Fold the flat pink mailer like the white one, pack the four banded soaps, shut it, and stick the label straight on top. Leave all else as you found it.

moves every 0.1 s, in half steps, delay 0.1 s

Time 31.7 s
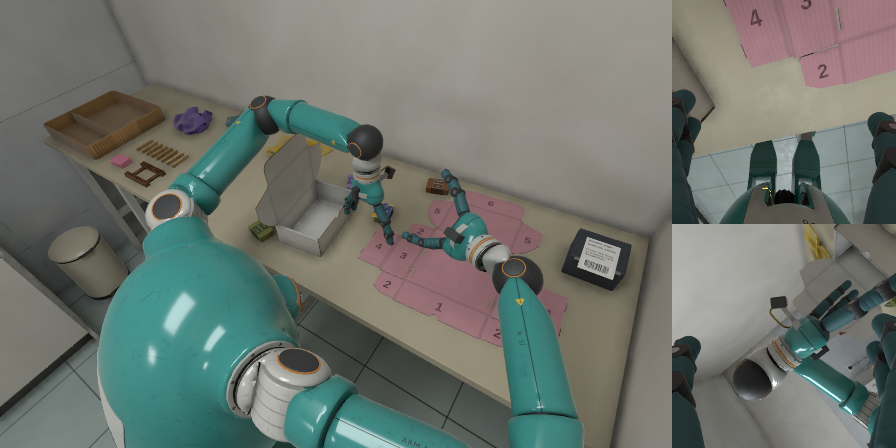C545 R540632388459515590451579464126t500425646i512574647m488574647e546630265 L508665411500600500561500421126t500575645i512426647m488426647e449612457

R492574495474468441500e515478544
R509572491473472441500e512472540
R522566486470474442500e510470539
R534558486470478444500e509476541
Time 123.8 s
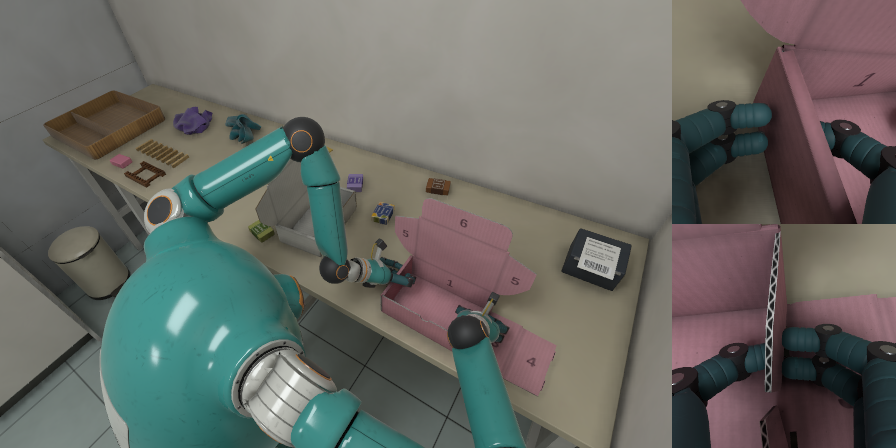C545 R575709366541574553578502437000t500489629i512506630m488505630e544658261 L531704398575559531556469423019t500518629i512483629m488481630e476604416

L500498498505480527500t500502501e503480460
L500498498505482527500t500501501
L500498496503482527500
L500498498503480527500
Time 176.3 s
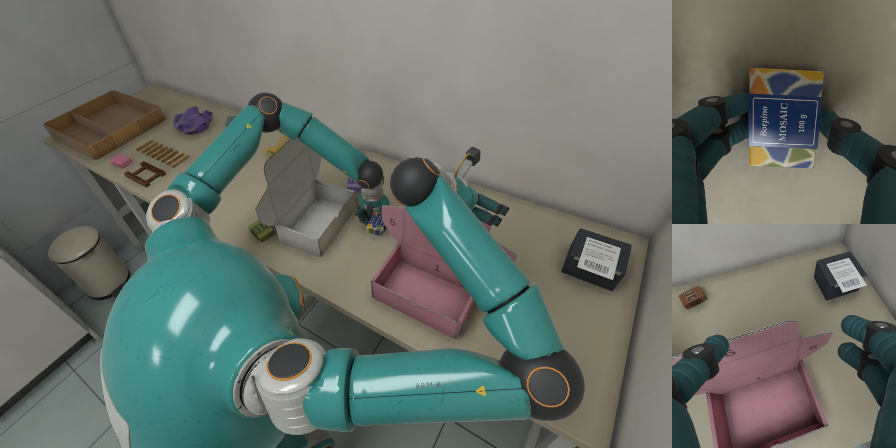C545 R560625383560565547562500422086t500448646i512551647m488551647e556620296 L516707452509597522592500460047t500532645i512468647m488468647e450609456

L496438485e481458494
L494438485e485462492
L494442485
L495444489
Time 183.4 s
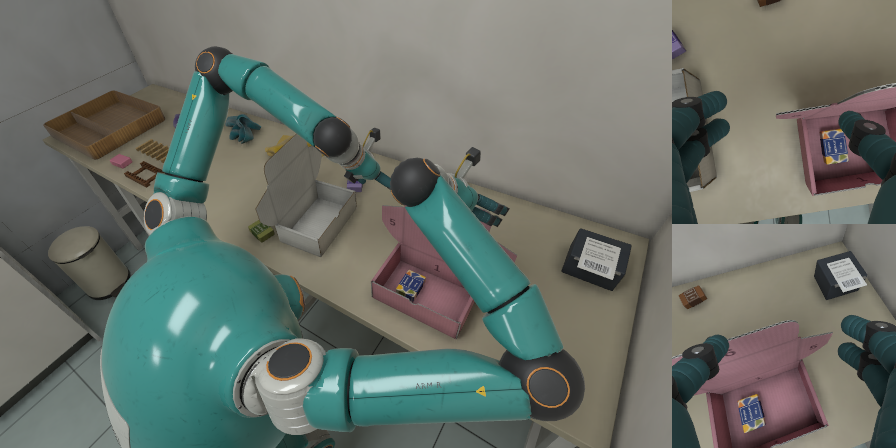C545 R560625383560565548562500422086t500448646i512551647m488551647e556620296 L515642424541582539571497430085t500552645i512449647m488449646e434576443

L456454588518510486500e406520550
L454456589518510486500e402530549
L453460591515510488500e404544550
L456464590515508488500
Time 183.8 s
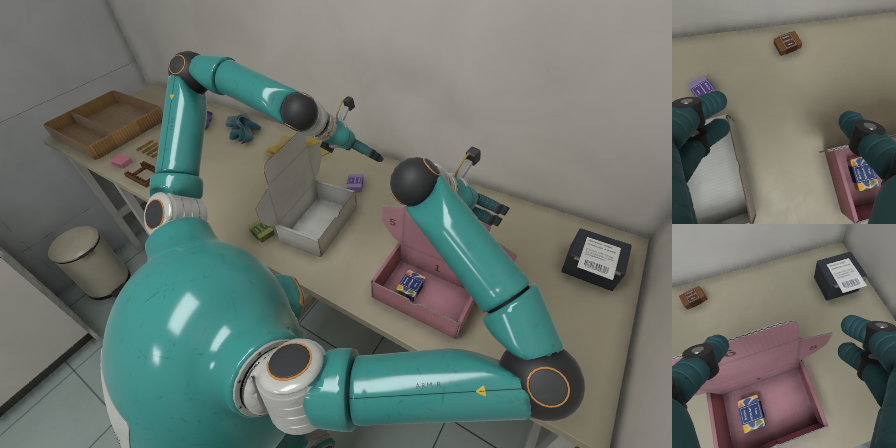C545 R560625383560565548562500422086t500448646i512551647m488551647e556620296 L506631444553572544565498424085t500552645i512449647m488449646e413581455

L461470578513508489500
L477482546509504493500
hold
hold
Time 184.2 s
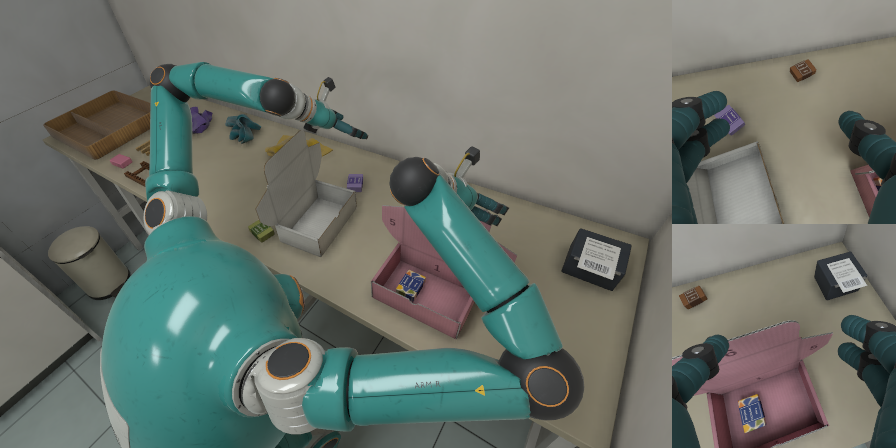C545 R559625383560565548562500422086t500448646i512551647m488551647e556620296 L499625458560564547562500421085t500552645i512449647m488449646e396589462

L502500498
hold
B500502501
B499506504
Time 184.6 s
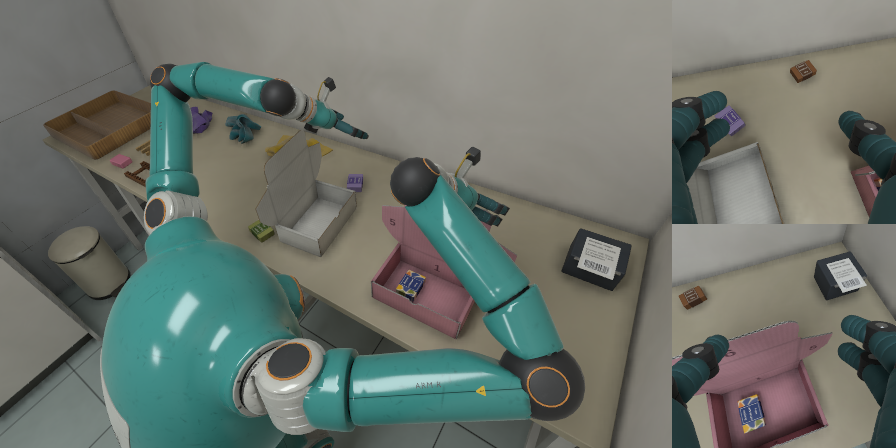C545 R560625383560565548562500422086t500448646i512551647m488551647e556620296 L499625458560564548562500422085t500552645i512449647m488449646e396589462

B498511507
B498515509
B498519511
B497522514
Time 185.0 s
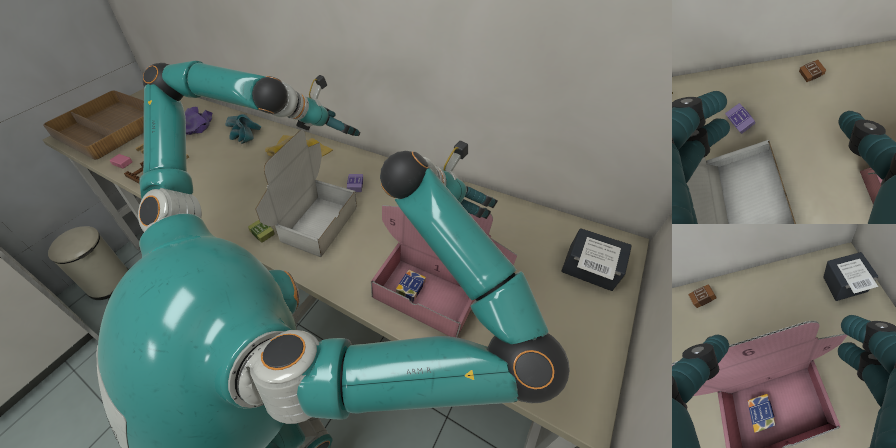C545 R555625390559565549564500423086t500448646i512551647m488551647e553620301 L493625463559564549564500423085t500552645i512449647m488449646e391589464

B497525516
B496528518
B496531519
B496534521
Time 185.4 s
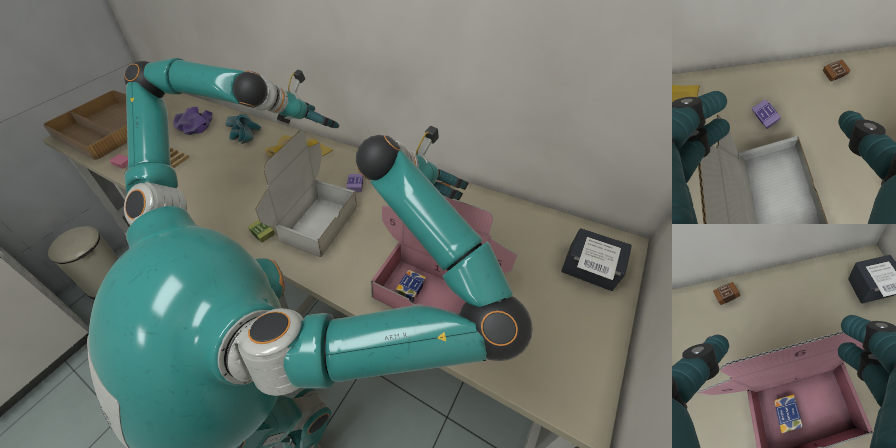C545 R544625404556565552568500426086t500448646i512551647m488551647e547620315 L478625474556564552568500426085t500552645i512449647m488449646e377589470

B495536522
B495536523
B495537523
B495537523
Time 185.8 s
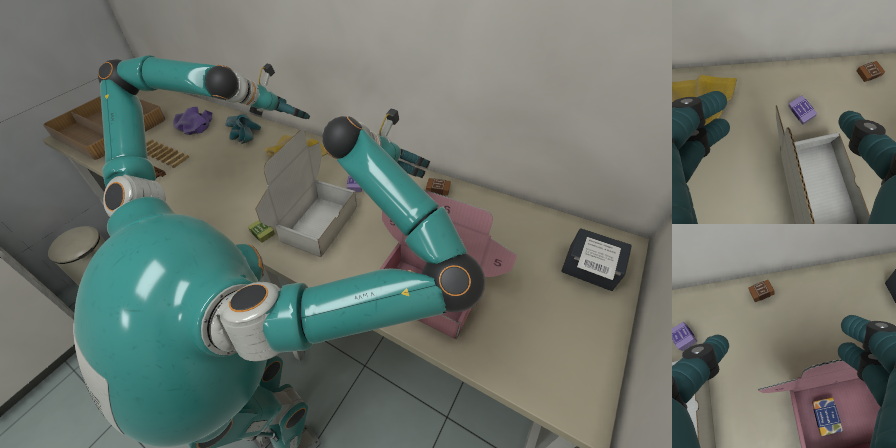C545 R527625423552565555573500431086t500448646i512551647m488551647e537620334 L457625488553564555573500431085t500552645i512449647m488449646e357589477

B495537523
B495537523
L500500500 B495536523
B495534522
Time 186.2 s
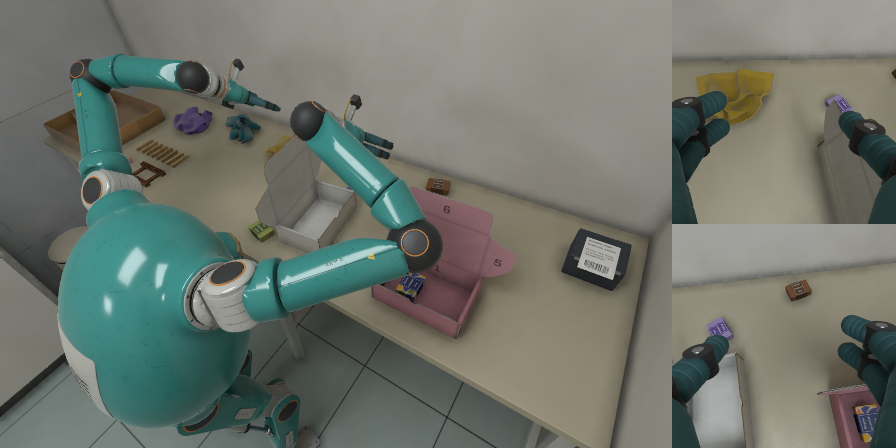C545 R509625441548565559577500437086t500448646i512551647m488551647e525620353 L435625501549564559577500436085t500552645i512449647m488449646e336589483

B495531520
B496528518
B497526516
B497523514
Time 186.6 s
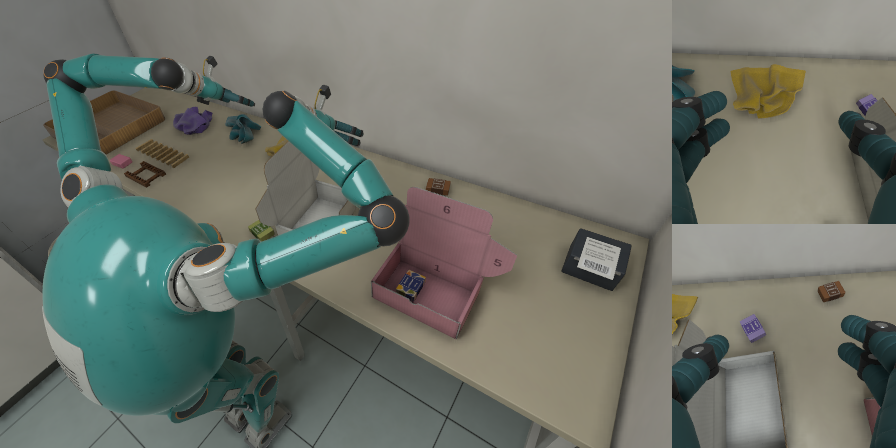C545 R493625455545565562581500441086t500448646i512551647m488551647e514620368 L415625510545564562581500441085t500552645i512449647m488449646e317589486

B497519512
B498515509
B499511507
B499507504
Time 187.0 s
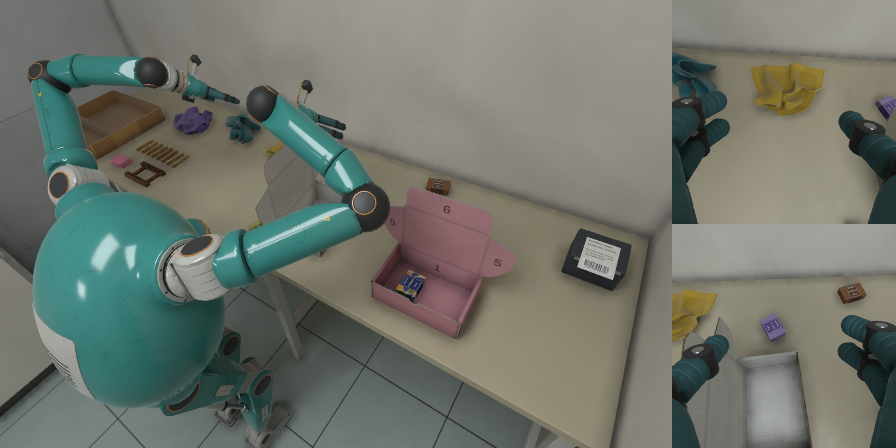C545 R483625462543565563583500444086t500448646i512551647m488551647e506620377 L403625515543564563583500444085t500552645i512449647m488449646e305589488

hold
hold
hold
hold
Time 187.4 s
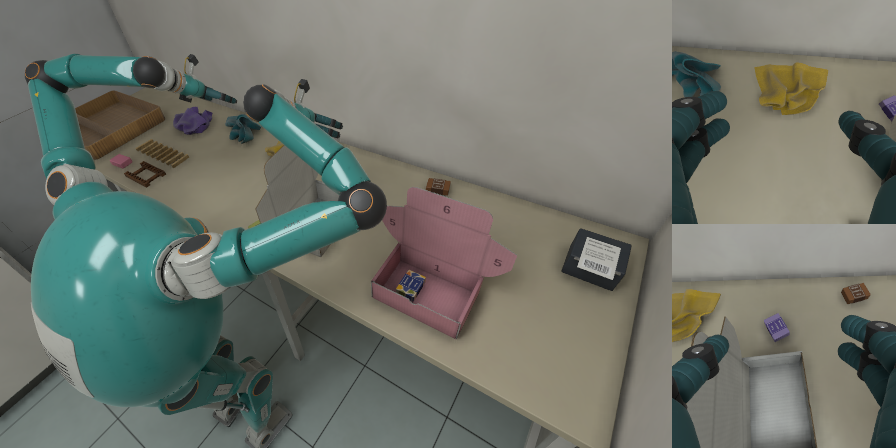C545 R482625463542565563583500444086t500448646i512551647m488551647e504620379 L402625516543564564583500444085t500552645i512449647m488449646e302589488

hold
hold
hold
hold
R510530519492492503500 L504516484499514506500
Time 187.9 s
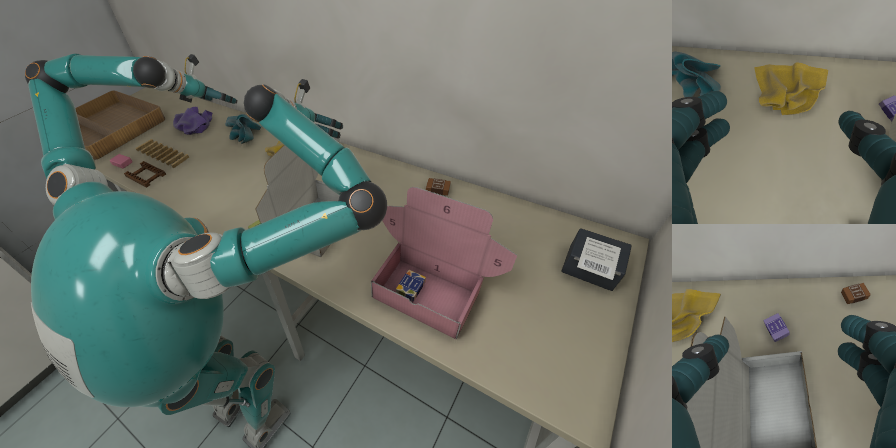C545 R482625463542565563583500444086t500448646i512551647m488551647e504620379 L402625516543564564583500444085t500552645i512449647m488449646e303589488

R520560538481486506500 L507532471499530510500
R527576549475482507500 L510538467499534512500
R526578553475480507500 L508536465499534512500
R526582553475478509500 L508536463499536512500
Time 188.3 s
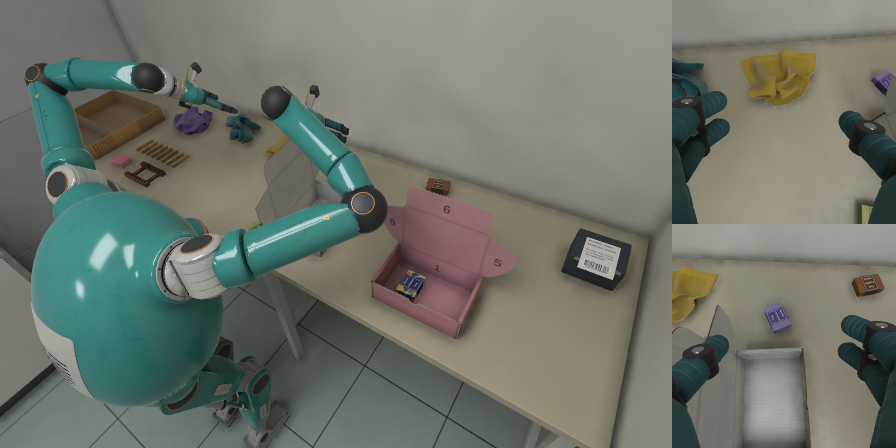C545 R485636470534573559588497452086t500448646i512551647m488551647e505624381 L403631511549567556572505431085t500552645i512449647m488449646e300591489

R526582551475480509500 L510536465499536512500
R526580551475480507500 L510536467499534512500
R526580553475480507500 L510536467499534512500
R526582553475480507500 L510536465499534512500e498504504
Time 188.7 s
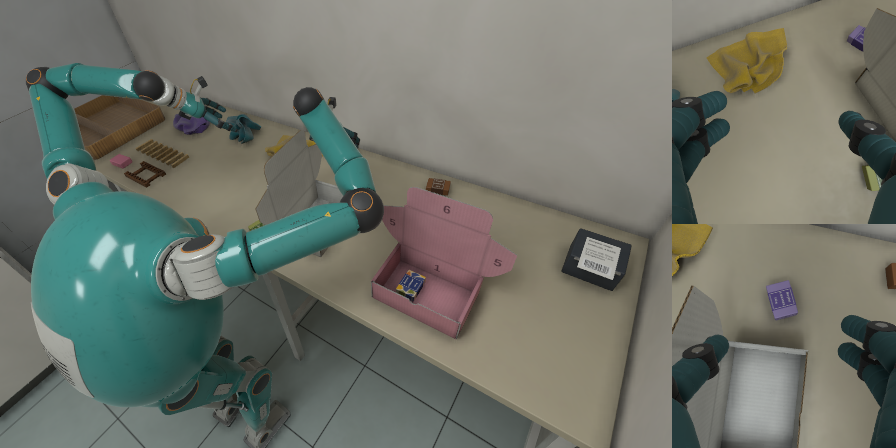C545 R491654481520586548594496467086t500448646i512551647m488551647e503632389 L405639502555573541551510415085t500552645i512449647m488449646e299594490

R526582553475478507500 L508538465499534512500e504502502
R526580553475478507500 L510536465499536512500e506502505
R524580551477482507500 L510536465499534512500
R519580542483486504500 L510536467499534512500
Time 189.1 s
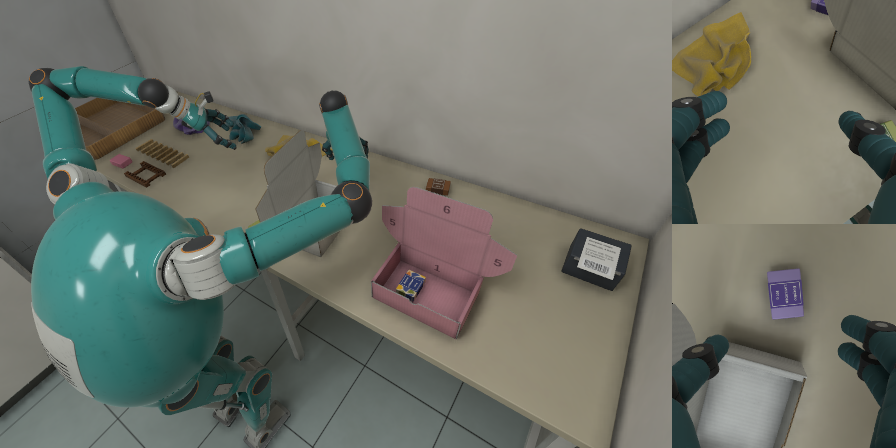C545 R497672493507594532599498484086t500448646i512551647m488551647e497637402 L407647494557578526526513404085t500552645i512449647m488449646e300595491

R513582532490492503500 L510538465497534512500
R508578521 L510536465499534512500
R502570514 L510536465499536512500
R501544508500500498500 L510536465499536512500
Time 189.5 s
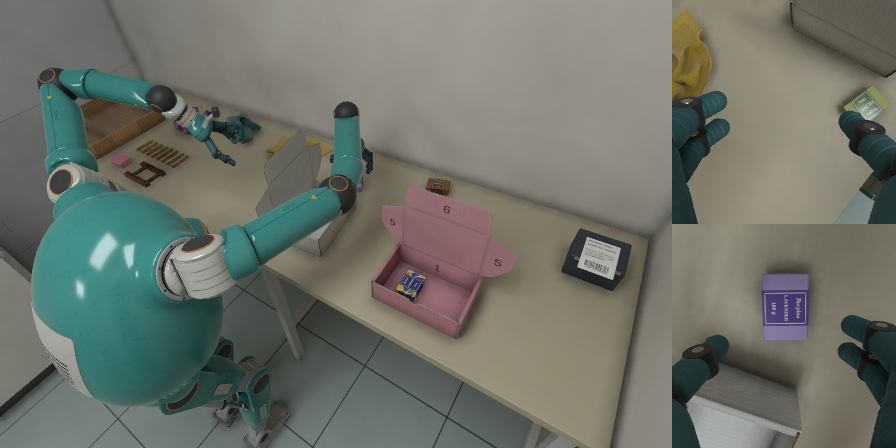C545 R500689500502597524600500490086t500448646i512551647m488551647e489643413 L409655486555583511500513401085t500552645i512449647m488449646e304596493

L512536465499534512500
R500500500500500500500 L512536465499534512500
L512536465499534512500e541502513
L510536465499534512500
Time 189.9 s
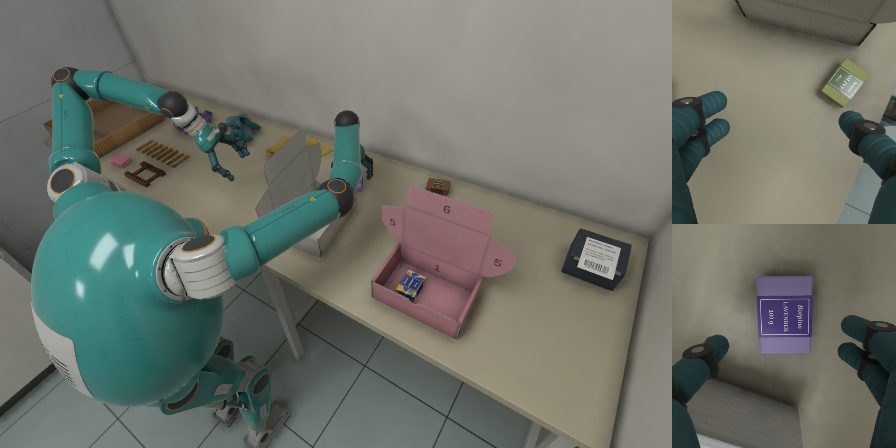C545 R500695501503597524600500491086t500448646i512551647m488551647e488645414 L411663478548588497472511405085t500552645i512449647m488449646e311598496

L512536465499534512500
L510538465499534512500
L512536465499534512500
L512538465499534512500
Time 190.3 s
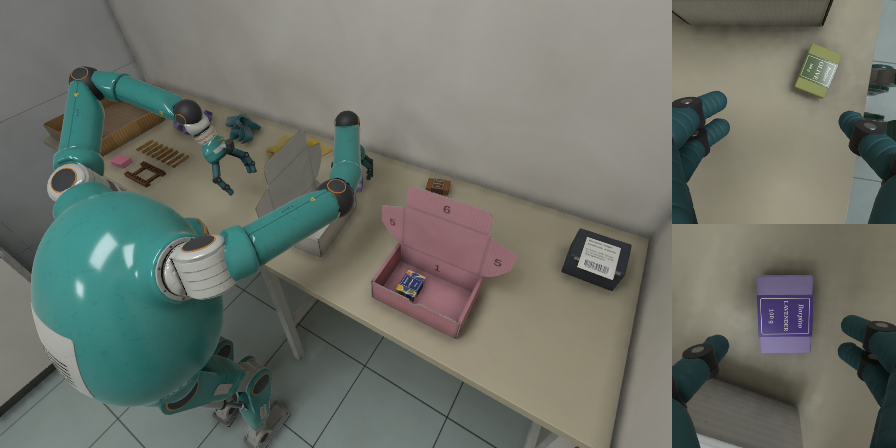C545 R500695501502597524600500491086t500448646i512551647m488551647e488645414 L413671470537592485448507415085t500552645i512449647m488449646e321600499

L512540465499534512500
L514552465499528510500e562518507
L516568468499522506500e562520505
L515576474502512504500e556528506
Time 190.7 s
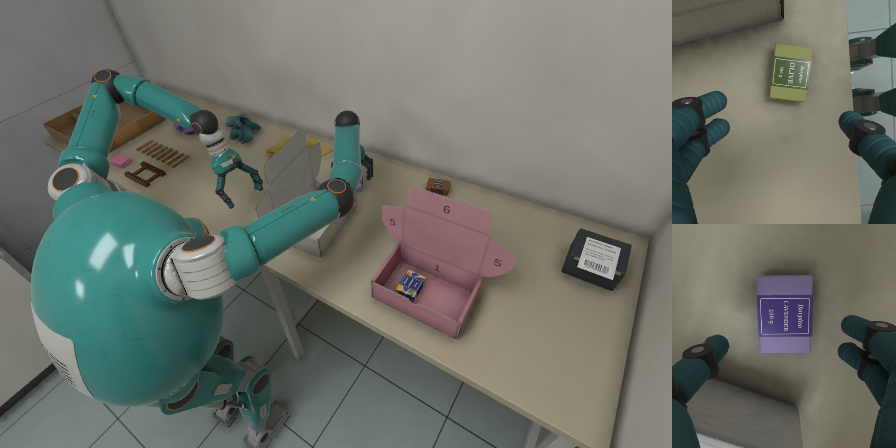C545 R500695501502597524600500490086t500448646i512551647m488551647e488645414 L415681462524594476428501430085t500552645i512449647m488449646e334604501

L514572483
L509542491500500500500
L502516496
hold
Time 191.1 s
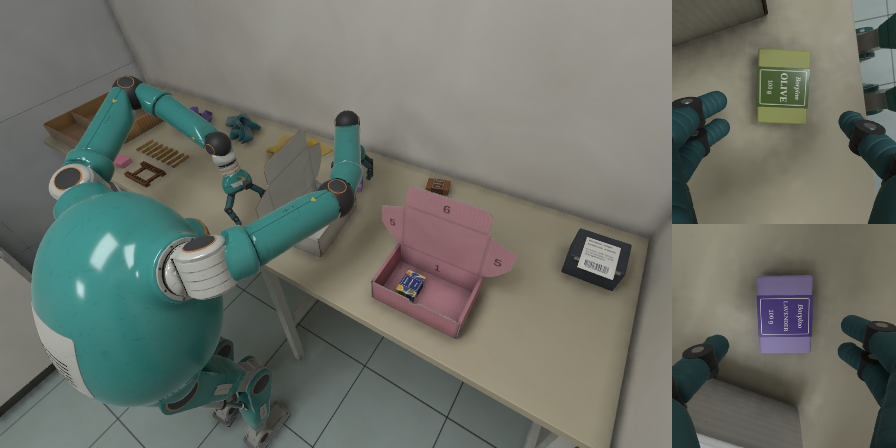C545 R500695501502597524600500491086t500448646i512551647m488551647e488645414 L418695458521595475425500434085t500552645i512449647m488449646e344610502

hold
R503526510500504500500t500505500i500496500m500496500 L507514493500498498500t500495500i500504500m500505500
R504550519500506500500t500512500i500488500m500488500 L516530486t500488500i500511500m500513500
R502558518500504500500m500488500 L516538484500498500500i500511500
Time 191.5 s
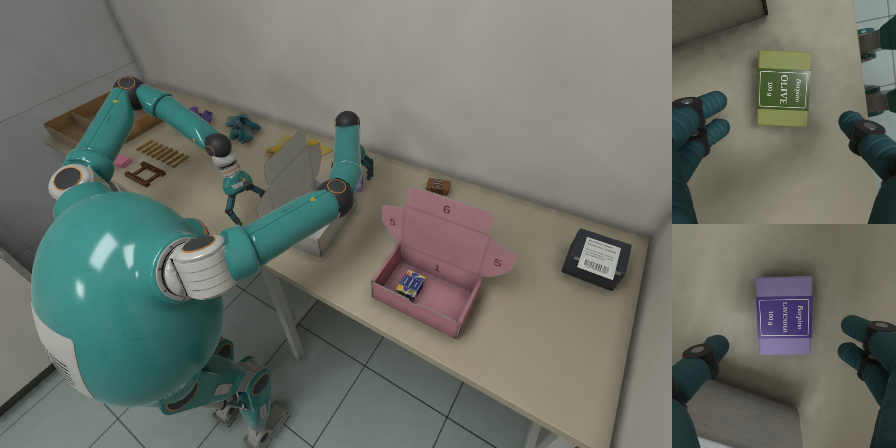C545 R501696502503597524599500489084t500449646i512550647m488550647e487646415 L419696457522595476425500434084t500551645i512450647m488450646e345611502

R502548514t500508500i500488500m500488500 L513536487t500492500i500512500m500512500
R501530506t500504500i500488500m500488500 L509534489t500496500i500512500m500512500
Rt500505500i500488500m500488500 L507532491t500494500i500512500m500512500e523512497
Rt500511500i500495500m500495500 L505520494t500489500i500505500m500505500
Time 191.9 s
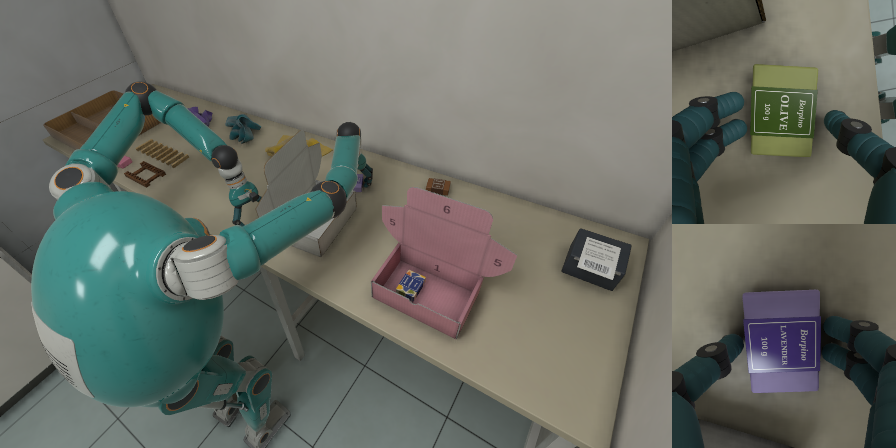C545 R501706505503597524599500487059t500460646i512536647m488537647e483650418 L421704454522595476425500433058t500540645i512464647m488465646e351615502

Rt500511500m500495500 Lt500490500i500506500m500497500
Rt500501500i500498500m500498500 Lt500499499i500502499m500502499
Rt500502498i500492498m500494499 Lt500497499i500507498m500508499
Rt500506498i500488497m500490498 Lt500493498i500511497m500513498
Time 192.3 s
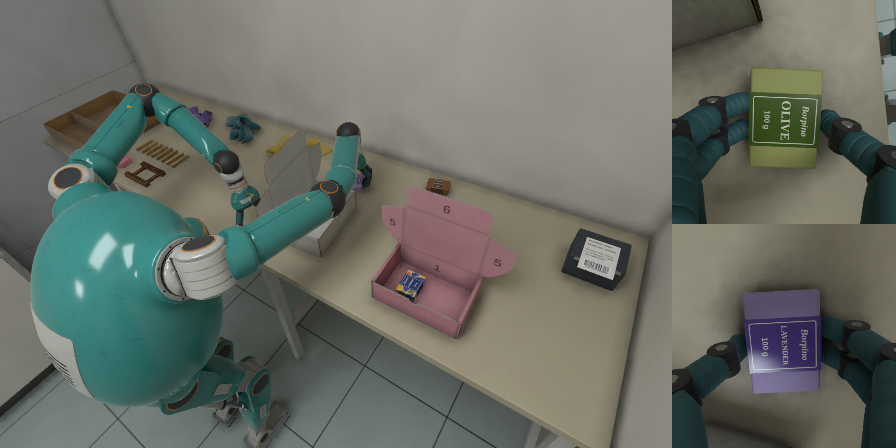C545 R501706505504597524599499487049t500466646i512533647m488533647e483649418 L422707453522594476425500433049t500534646i512468647m488467646e353616502

Rt500510498 Lt500491498i500509498m500509498
Ri500490498m500491499 Lt500489498i500509498m500509498
Rt500511498 Li500509499
hold
R498500500 L500496502
R499478494 L495476508
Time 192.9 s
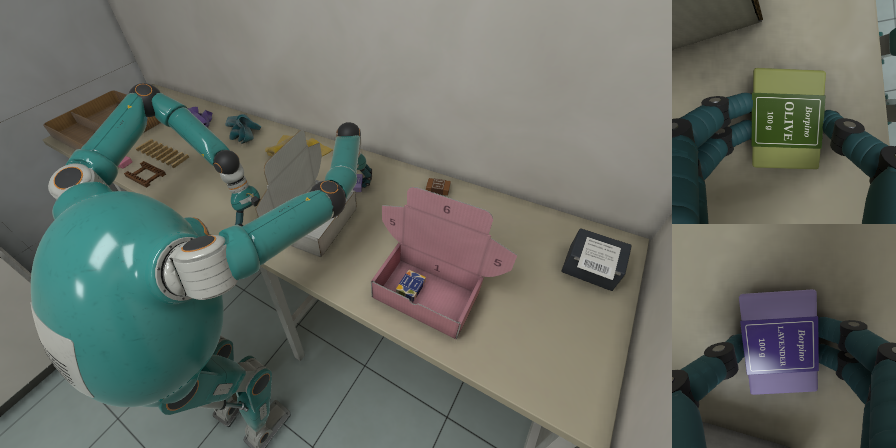C545 R501706505504597524599499487048t500465645i512530646m488530646e483649418 L422707453522595476425500433047t500535645i512471647m488471646e353616502

R497454490 L491454511
R500436486 L486442515
R498436484 L484440514
R500440484 L486440515
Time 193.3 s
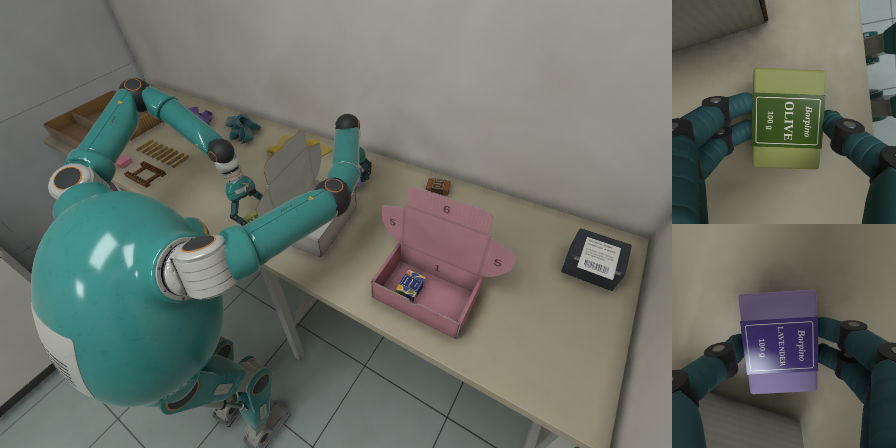C545 R501697502503597524599500487047t500465645i512529646m488530646e486646416 L420697456522595476426500433047t500535645i512471647m488471646e347612502

R499446488 L488446513
R499466492 L493468507
hold
R500500500 L500500500
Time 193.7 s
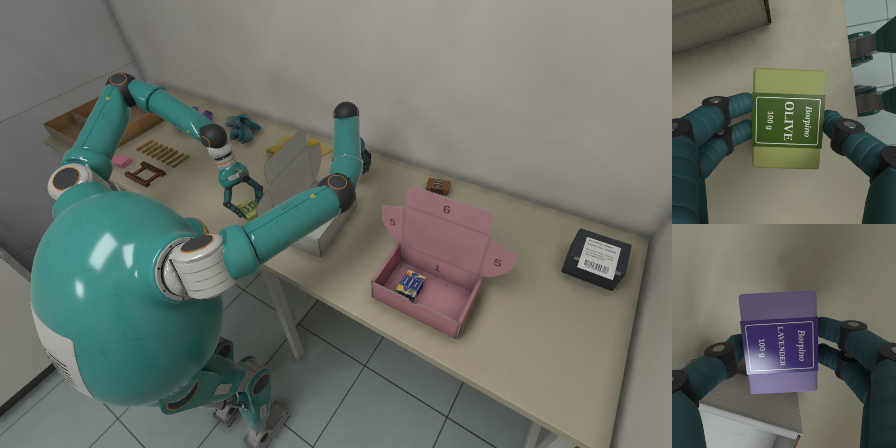C545 R501687500503597524599500488047t500465645i512529646m488530646e489641413 L417688458522595476425501433047t500535645i512471647m488471646e341607502

Le502490496
hold
hold
R521482472504504498500 L494482515501484494500
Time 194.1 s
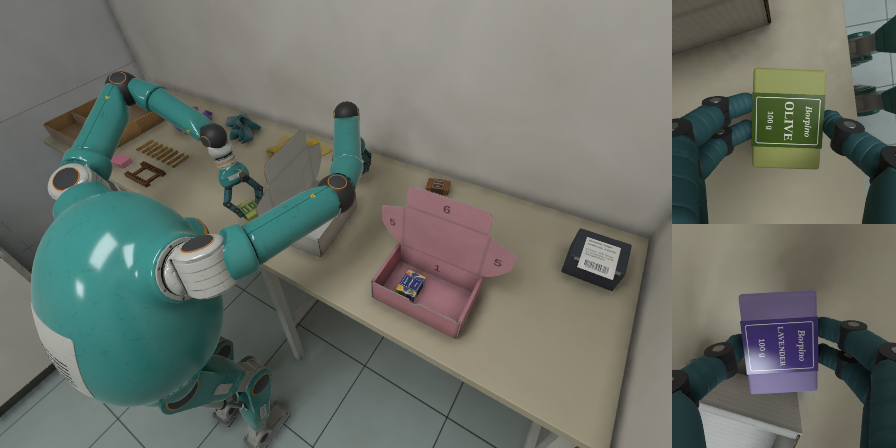C545 R501687500503597524599500488047t500465645i512529646m488530646e489641413 L418688458522595476425500433047t500535645i512471647m488471646e341606501

R544464447508506497500e552500431 L488462533501468490500
R558452428511508495500 L486454537501464488500
R561452424511508493500 L486456537501464488500
R563448427513506493500 L486456539500464486500
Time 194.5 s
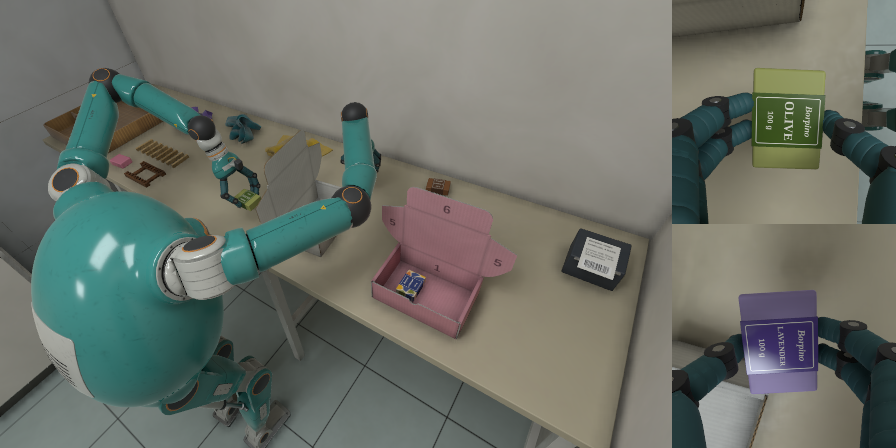C545 R510680488508595530599497483047t500465645i512529646m488530646e498640401 L416680465533593483442506419047t500535645i512471647m488471646e332602501

R561450426511506495500 L486458539499464488500
R561450426511508495500 L486458537501466488500
R561450426511508495500 L488456537501464488500
R561452426511506495500 L488456537501464488500e458482481
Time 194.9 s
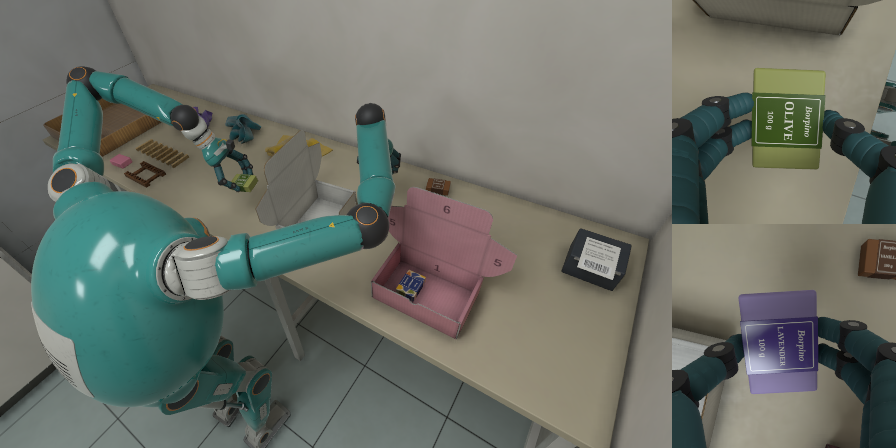C545 R523668472514592537597494477047t500465645i512529646m488530646e506636381 L413671473546589493467510406047t500535645i512471647m488471646e319599498

R561450426511506493500 L488456539501464488500
R561450426509508495500 L486456537501464488500
R561450426509508495500 L486456537501464488500
R561452426511508495500 L488456537501466488500
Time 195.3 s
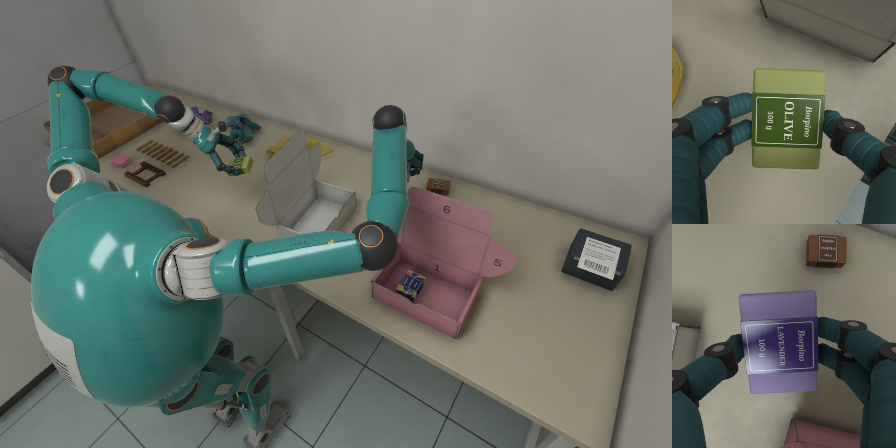C545 R536657455520588544596492472047t500465645i512529646m488530646e508631363 L411661482553584508495513401047t500535645i512471647m488471646e309596495

R561452426511506493500 L488458537501464488500
R561450426511506493500 L488458537501464488500
R561450426511508493500 L488456537503464488500
R561452426511508495500 L488456537502464486500e485490486
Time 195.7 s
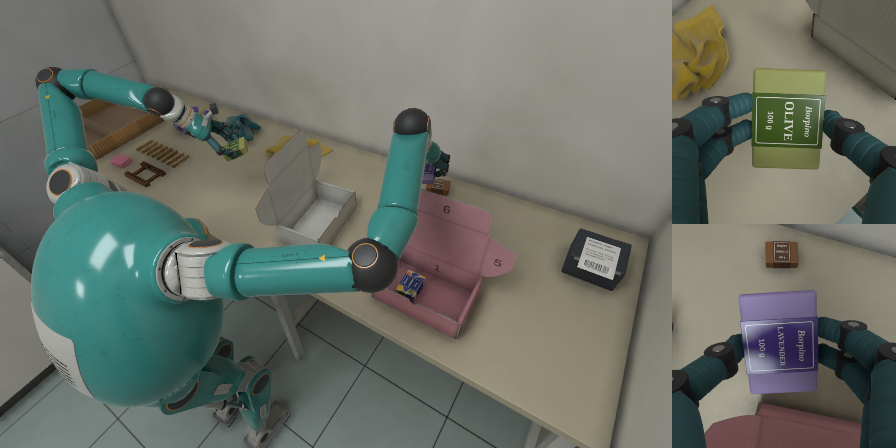C545 R549646439527583550594490466047t500465645i512529646m488530646e506625348 L408651491557579523522513403047t500535645i512471647m488471646e303595492

R561452426511508495500 L490456537502464486500e487486487
R561452424511508493500 L490456537501464488500
R559452424511508493500 L488458537501464488500
R553454421511506495500 L488458537501464488500
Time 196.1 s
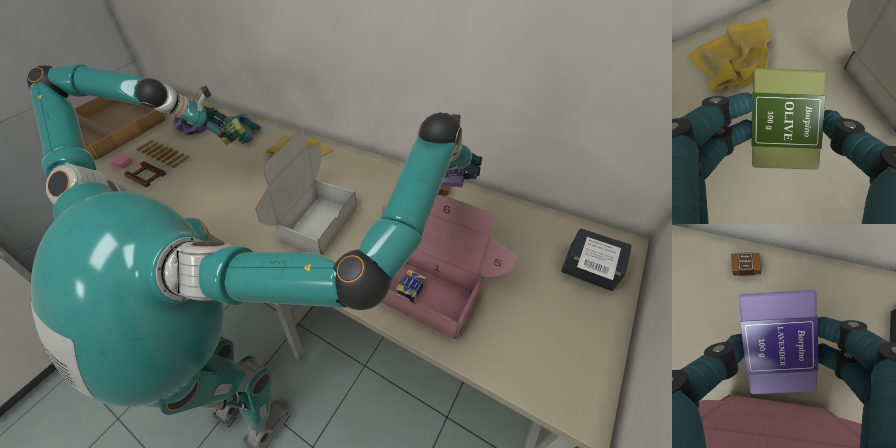C545 R562636422534577555591489460047t500465645i512529646m488530646e502618335 L406642499556573540549510413047t500535645i512471647m488471646e300593490

R540456416511506495500 L490456537501464488500
R517464407508508497500 L490456537501464488500
R489474400506508499500e429430430 L488456537501464488500
R465486403504506502500e420436429 L488456537503464488500
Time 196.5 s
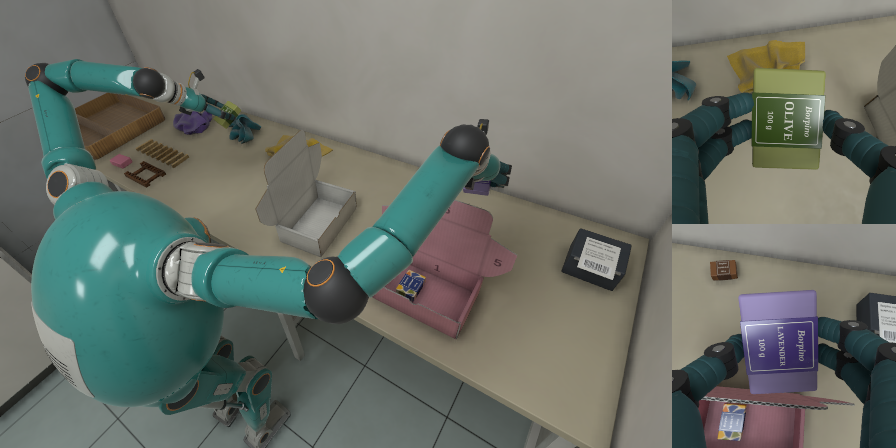C545 R568627403539572558588489454047t500465645i512529646m488530646e493608324 L404632508549568554571505430047t500535645i512471647m488471646e301591489

R448500408501504506500e419450434 L490460533503468488500
R445524417495504509500 L496476522501480492500
R447550432491506511500
R459574453484506514500
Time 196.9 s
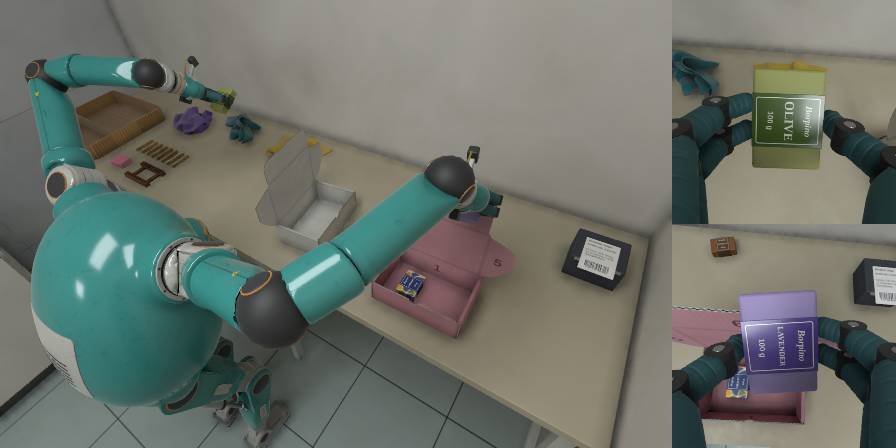C545 R557629384539573556586492450047t500465645i512529646m488530646e476597310 L402626514542565564583500445047t500535645i512471647m488471646e303589488

R471592473480506518500
R483602488475504521500
R489604495475504521500
R490606499476506519500
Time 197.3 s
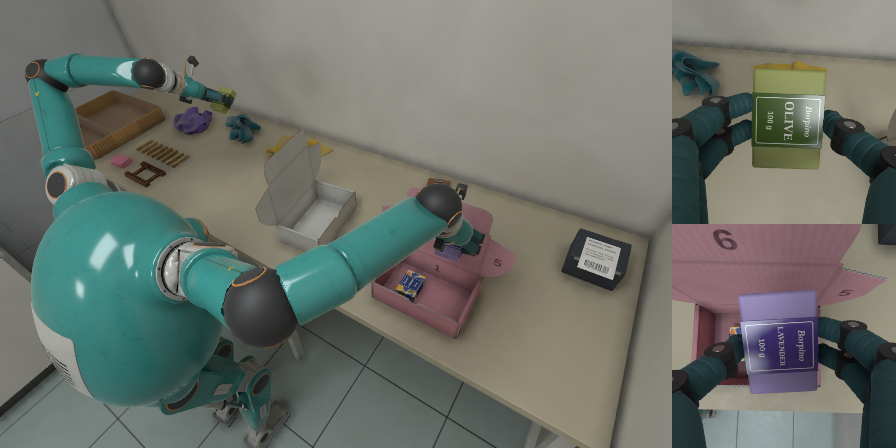C545 R551647379531584545585496448047t500465645i512529646m488530646e473594310 L402626514542564564583500445047t500535645i512471647m488471646e303589488

R490604499476506517500
R490602501476504517500
R494602503478504518500
R499596508485504512500
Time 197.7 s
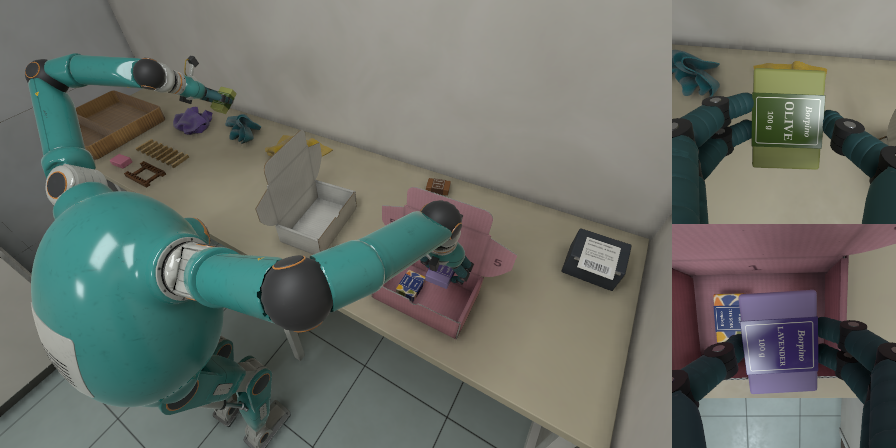C545 R548673379518595525583499445047t500465645i512529646m488530646e482598317 L402626514542564564583500445047t500535645i512471647m488471646e303589488

R505590513493502505500
R507580513498500502500 L498498500
R505572511
R501566506
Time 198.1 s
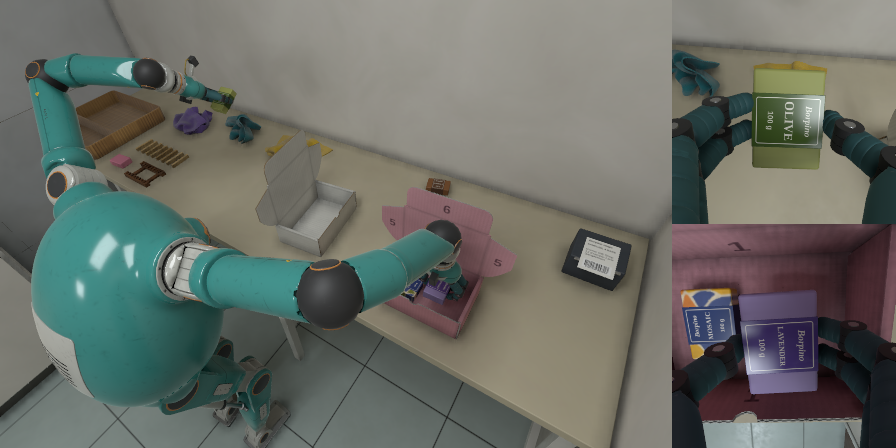C545 R550693381513597520583500444047t500465645i512529646m488530646e491607322 L402625514542564564583500445047t500535645i512471647m488471646e303589488

R500560504
R500546502
R500534500
R500518498
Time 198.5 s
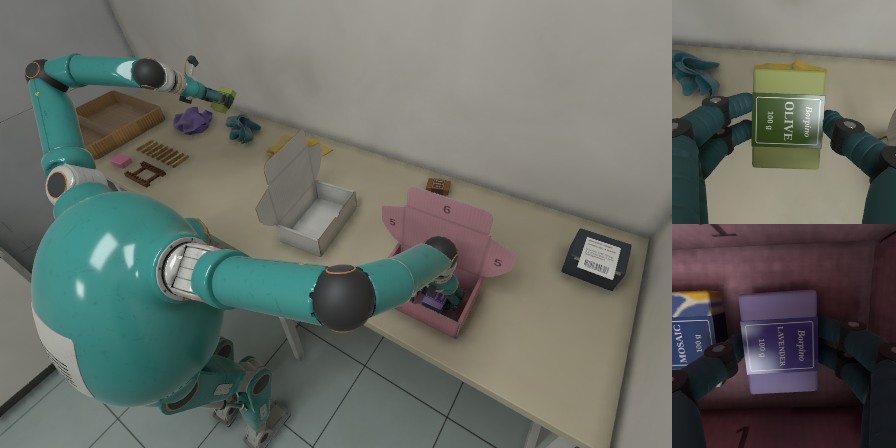C545 R550704382513597520583500444047t500465645i512529646m488530646e495613324 L402625514542564564583500445047t500535645i512471647m488471646e303589488

R498508500
hold
hold
hold
hold
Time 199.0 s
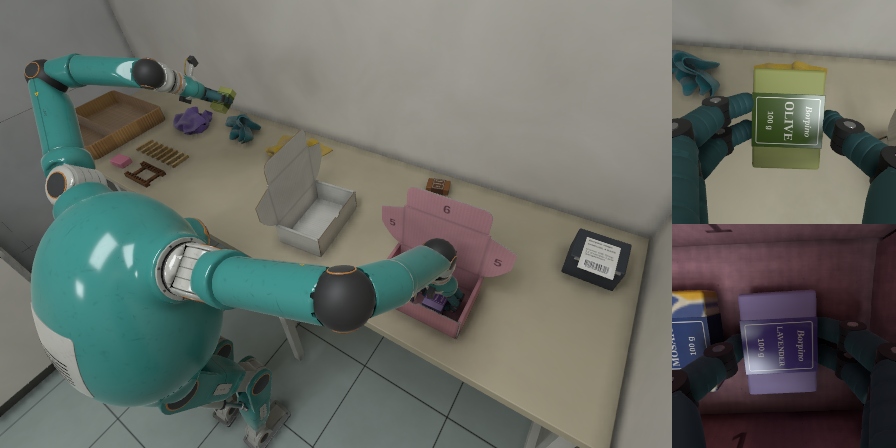C545 R550705382514597520583499444047t500465645i512529646m488529646e496614324 L402625514542564564583500445047t500535645i512471647m488471646e303589488

Rt500506499i500496500m500496500
Rt500499500i500499500m500499500
Rt500499500i500501500m500501500
Rt500498500i500503500m500503500
Rt500497500i500504500m500505501
Rt500497500i500504500m500505501
Rt500497500m500506501
hold
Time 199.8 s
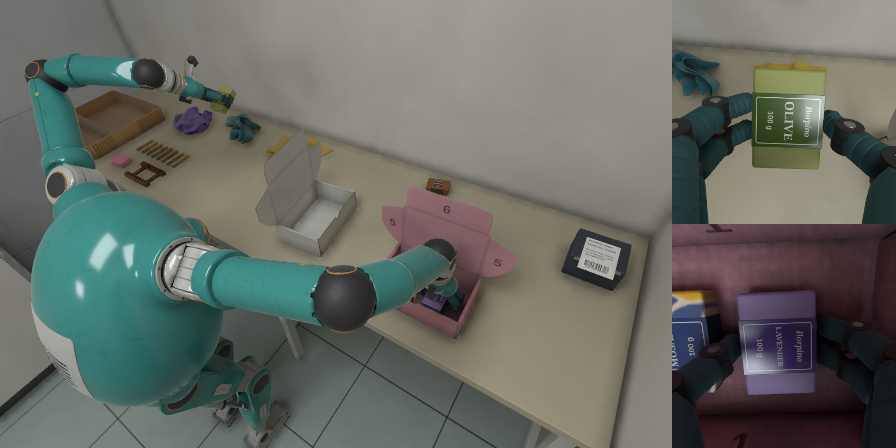C545 R550705382514597520583499444054t500461645i512533646m488530645e496614324 L402625514542564564583500445047t500535645i512471647m488471646e303589488

Rt500498500m500507502
R500506498m500508502
R500492498m500509502
R498468496
